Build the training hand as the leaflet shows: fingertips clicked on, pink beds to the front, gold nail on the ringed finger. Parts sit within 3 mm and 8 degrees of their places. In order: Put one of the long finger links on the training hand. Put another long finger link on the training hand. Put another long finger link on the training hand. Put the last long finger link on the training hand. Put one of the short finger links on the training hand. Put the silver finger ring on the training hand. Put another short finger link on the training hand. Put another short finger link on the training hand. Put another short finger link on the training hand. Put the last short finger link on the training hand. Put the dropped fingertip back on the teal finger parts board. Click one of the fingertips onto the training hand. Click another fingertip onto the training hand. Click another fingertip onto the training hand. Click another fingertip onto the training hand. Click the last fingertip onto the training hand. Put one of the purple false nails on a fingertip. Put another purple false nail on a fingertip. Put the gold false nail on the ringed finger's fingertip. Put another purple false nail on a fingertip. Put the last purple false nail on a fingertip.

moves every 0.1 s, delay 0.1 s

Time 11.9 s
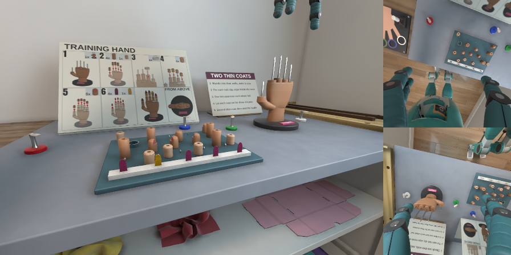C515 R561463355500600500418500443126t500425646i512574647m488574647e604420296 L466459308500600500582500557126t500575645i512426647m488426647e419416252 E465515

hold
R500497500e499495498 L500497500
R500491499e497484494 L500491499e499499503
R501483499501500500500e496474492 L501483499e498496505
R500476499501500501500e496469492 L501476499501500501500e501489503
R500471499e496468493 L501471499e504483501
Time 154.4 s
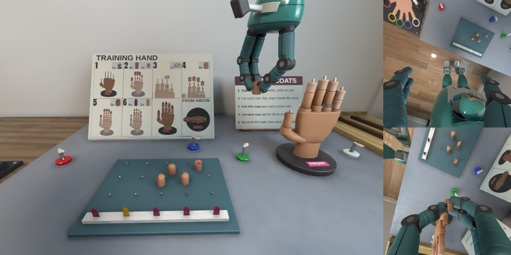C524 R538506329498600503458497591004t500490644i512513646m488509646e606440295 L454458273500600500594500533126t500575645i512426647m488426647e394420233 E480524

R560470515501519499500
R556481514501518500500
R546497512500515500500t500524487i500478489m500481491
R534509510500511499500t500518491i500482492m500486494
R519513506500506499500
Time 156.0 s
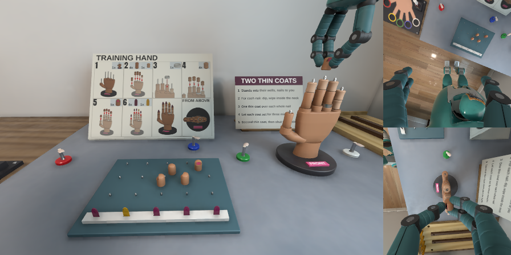C524 R573498338500600505498495600005t500489644i512513646m488509646e623439279 L454458273500600500594501533126t500575645i512426647m488426647e394420233 E480524

R501506500501502500500
R500505500
R500505500
R499506500t500521489i500479490m500485493
R499507500t500524487i500477488m500482492
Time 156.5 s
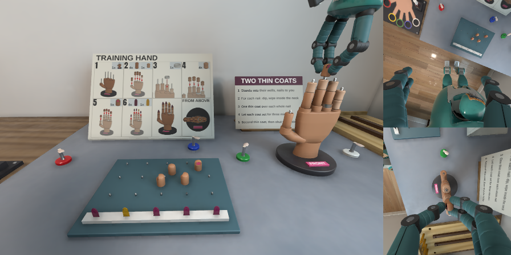C524 R574501338500600507503493600005t500489644i512513646m488509646e623439278 L454458273500600500594501533126t500575645i512426647m488426647e394420233 E480524

R499509500t500526485i500475487m500480491
R499510500m500481491
R499510500
R499509500
hold
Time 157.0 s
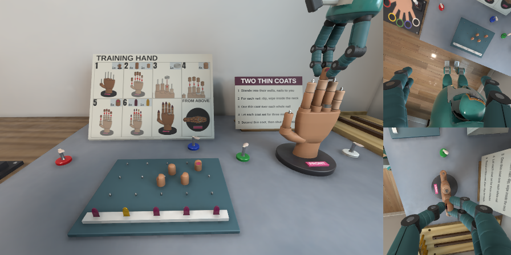C524 R574502339500600508503492600004t500489644i512512645m488508645e623440278 L454458273500600500594501533126t500575645i512426647m488426647e394421233 E480524

hold
R499505500
R499503500t500527484i500478490m500479490
R499500500
R499498500
R499498500
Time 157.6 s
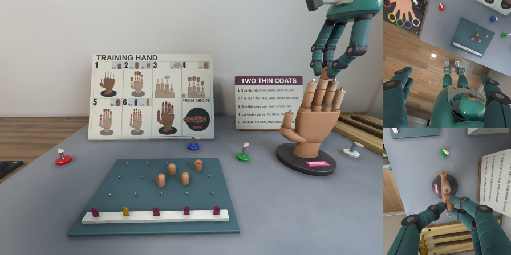C524 R574502338500600507503493600004t500489644i512513646m488508646e623439278 L454458273500600500594501533126t500575645i512426647m488426647e394420233 E480524

R499498500
hold
hold
R499500500e499496499
R499501500t500521489i500482492m500483492
R499502500t500507497i500494498m500494498
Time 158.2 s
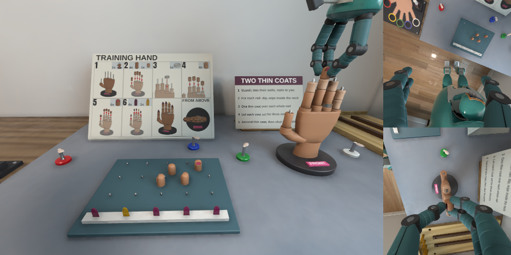C524 R574502338500600507503493600004t500490644i512513646m488508646e623439278 L454458273499600500594501533126t500575645i512426647m488426647e394420233 E480524

Rt500499500i500501500m500501500
Rt500498500i500502500m500502500
Rt500497500i500503500m500503500
Rt500497500i500504500m500504500
Rt500494501i500505500m500509501
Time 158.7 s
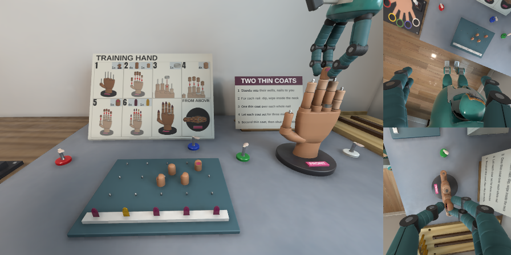C524 R574502338500600507503493600009t500486645i512516647m488510646e623439278 L454458273500600500594501533126t500575645i512426647m488426647e394420233 E480524

Ri500503500m500510501
Ri500501500m500509500
Ri500499500m500503500
Rm500499500
hold
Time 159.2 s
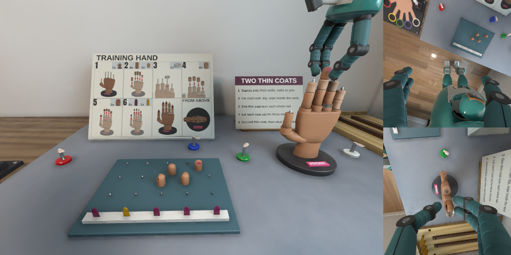C524 R574502338500600507502493600022t500481646i512519647m488520647e623439278 L454458273500600500594501533126t500575645i512426647m488426647e394420233 E480524

R500499500
R500496500
R500492500
R500485500
R498480499
R491484498500498500500
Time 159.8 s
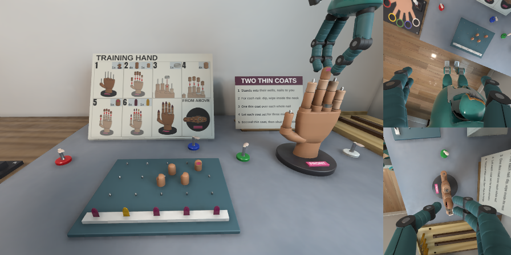C524 R574499338500600507502493600021t500481646i512518647m488519647e623438278 L454458273500600500594501533126t500575645i512426647m488426647e394420233 E480524

R482494497499496500500
R467507495498494500500
R455519493499491500500
R448531491499490499500
R445540490498490499500e470508531
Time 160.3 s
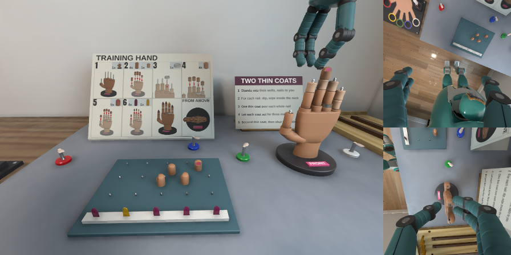C524 R560498336499600505493494600021t500481646i512518647m488519647e618438284 L454458273499600500594501533126t500575645i512426647m488426647e394420233 E480524

R444545490498489500500
R444545491499489500500
R444546491499490500500
R444546491499490500500
R446546490499490500500
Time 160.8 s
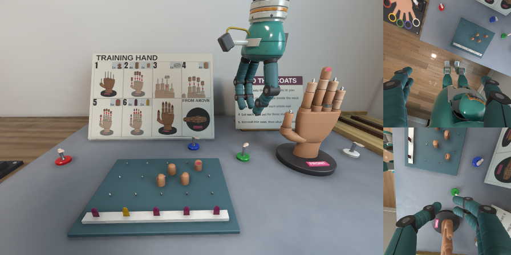C524 R533519331500600503476498597021t500481646i512518647m488519647e598446301 L454458273499600500594501533126t500575645i512426647m488426647e394420233 E480524

R450544491499490500500e453525518
R461538493499492501500e461521512
R473531495500495501500
R487520498500498500500
R495509500
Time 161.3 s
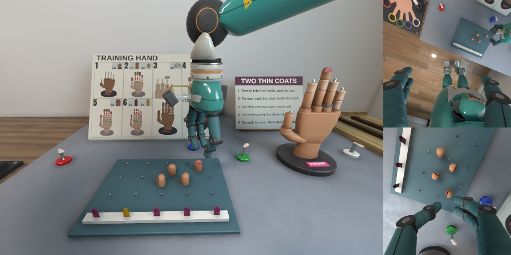C524 R508542327500600500460500592021t500481646i512518647m488519647e576459310 L454458273500600500594501533126t500575645i512426647m488426647e394421233 E480524

R499503500
hold
hold
R501505500
R501510500
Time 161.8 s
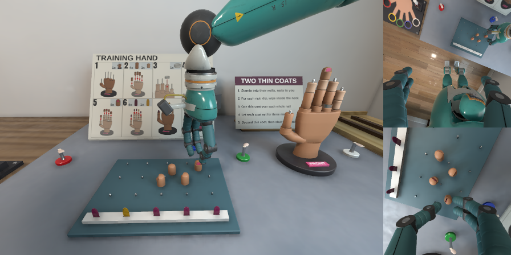C524 R506546326500600500459500591021t500481646i512518647m488519647e574461311 L454458273500600500594501533126t500575645i512426647m488426647e394420233 E480524

R500512500
R500511500
R500509500
R500507500t500504500i500496500m500496500
R500504500t500505500i500495500m500495500
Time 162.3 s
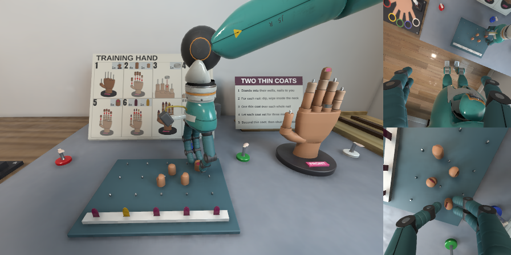C524 R506552326500600500459500591021t500481646i512518647m488519647e573464311 L454458273500600500594501533126t500575645i512426647m488426647e394420233 E480524

R500503500t500505500i500495500m500495500
Rt500505500i500495500m500495500
Rt500505500i500495500m500495500
Rt500500499i500499500m500498500
Rt500511494i500492496m500492496
Rt500522488i500483492m500483492
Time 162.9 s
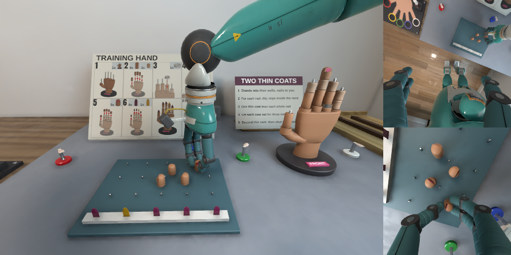C524 R506553326500600500459500591010t500486646i512513647m488513647e573465311 L454458273500600500594501533126t500575645i512426647m488426647e394420233 E480524

R501498500t500530482i500477488m500477488
R503494501t500528484
R508484502
R516474503t500526485
R527463505i500477488
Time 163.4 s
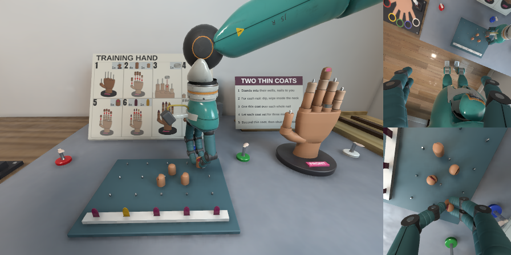C524 R507551326500600500459500591005t500490644i512512646m488511646e575463311 L454458273500600500594501533126t500575645i512426647m488426647e394420233 E480524

R536458507501501501500
R541455508
R543455507
R543454508500501500500e537473478
R543453508501501500500
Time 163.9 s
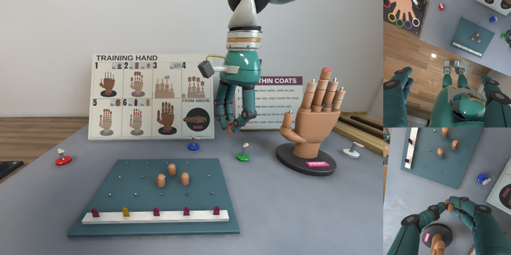C524 R526528330499600502460498592005t500490644i512511646m488511646e595450304 L454458273500600500594500533126t500575645i512426647m488426647e394420233 E480524

R543454508
R544456508
R544458509501501500500
R543462509
R541474508
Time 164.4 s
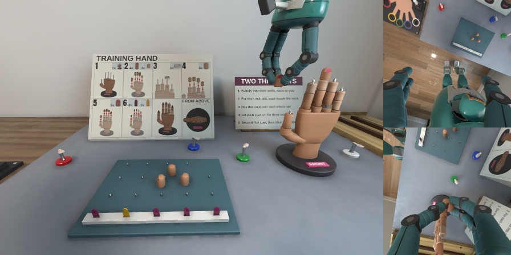C524 R550503335498600504461496592005t500490644i512511646m488511646e612440290 L454459273500600500594500533126t500575645i512426647m488426647e394421233 E480524

R537488507500501500500
R528502506
R519510504501501499500
R509511502
R503507501
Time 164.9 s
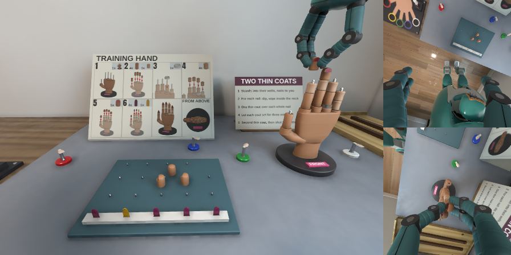C524 R567498338498600504463495593005t500490644i512511646m488511646e620439281 L454459273500600500594500533126t500575645i512426647m488426647e394421233 E480524

hold
hold
hold
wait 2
R500502499502503502500
R500504498503505503500
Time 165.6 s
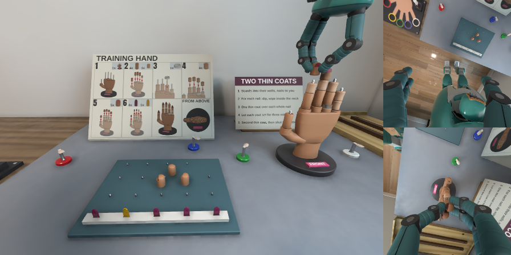C524 R568500338499600505463495593005t500490644i512511646m488511646e621439281 L454459273500600500594501533126t500575645i512426647m488426647e394421233 E480524

R501505498
R501505500
R500506501
R500506501t500525486i500476488m500477488
R499506500
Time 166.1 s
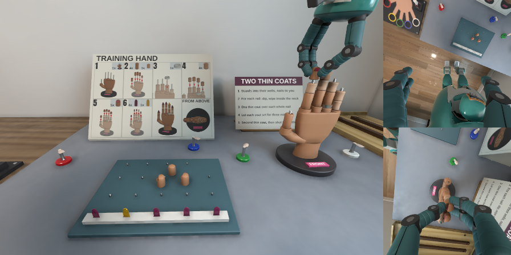C524 R568503338497600508467492594005t500490644i512511646m488511646e622440280 L454459273500600500594501533126t500575645i512426647m488426647e394421233 E480524

R499507500
R500509500500500500500
R500510500
R500510500
R499509500
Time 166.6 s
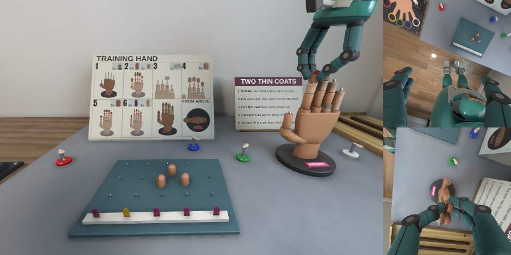C524 R568504338497600509467491594004t500490644i512511646m488511645e622440280 L454459273500600500594500533126t500575645i512426647m488426647e394421233 E480524

hold
hold
R500505500
R500502500t500527484i500478489m500479490
R499500500
R499498500
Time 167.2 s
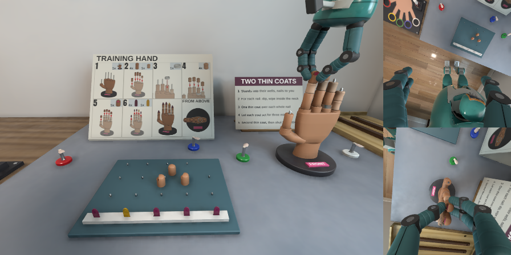C524 R568504338497600508467491594004t500490644i512511646m488511645e622440280 L454459273500600500594501533126t500575645i512426647m488426647e394421233 E480524

R499498500
R499498500
hold
R499498500
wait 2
R499500500
R499501500t500520489i500483492m500483492
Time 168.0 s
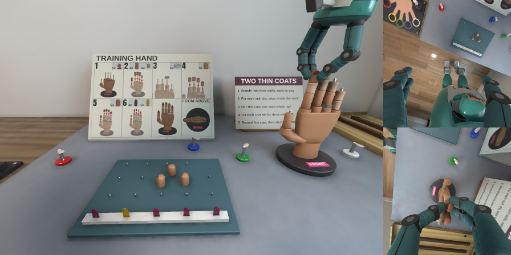C524 R568504338497600508467491594005t500490644i512511646m488511646e622440279 L454458273499600500594501533126t500575645i512426647m488426647e394420233 E480524

R499502500t500507497i500494498m500494498
Rt500499500i500501500m500501500
Rt500498500i500502500m500502500
Rt500498500i500503500m500503500
Rt500497500i500504500m500504500
Rt500497500i500504500m500504500
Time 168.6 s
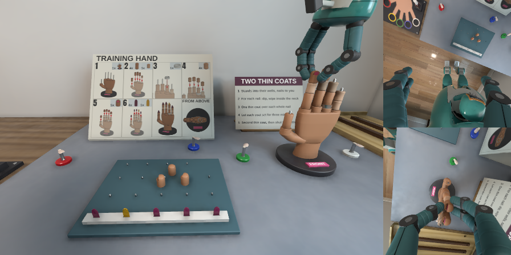C524 R568504338496600508467491594011t500486644i512514646m488514646e622440280 L454459273500600500594501533126t500575645i512426647m488426647e394421233 E480524

hold
Rt500499500i500501500
R501500500t500499500i500501500
Rt500498500i500501500m500501500
Rt500497501
R500499500i500501500
R500496500
R499492500
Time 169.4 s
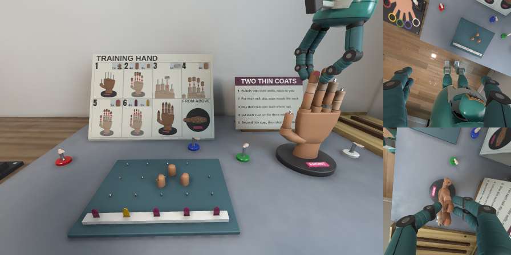C524 R568504338497600508467491594020t500481645i512518646m488518646e622440280 L454459273500600500594501533126t500575645i512426647m488426647e394421233 E480524

R496485499
R490481497500501500500
R477488495499502499500e488494510
R463501493499502499500
R451516491498502499500
